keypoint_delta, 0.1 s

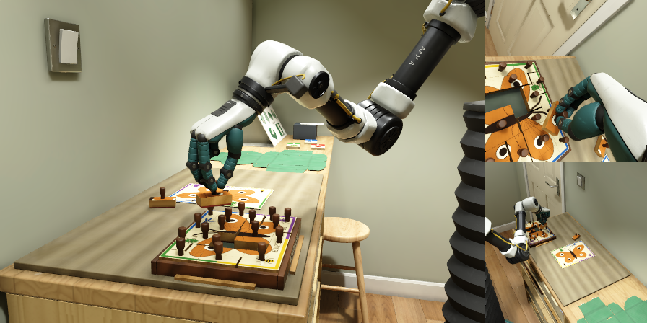R -45 164 676, -7 100 6, -90 -4 -42, 3, tips 15 36 124, 24 52 125, 6 54 125, -10 42 56, -22 41 51. Base. Camera 277, 0 19 98, 100 -1 0

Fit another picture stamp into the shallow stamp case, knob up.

R523501456503499497508500511t501510497i499495498m500494498r500500500l500500500 B500500500
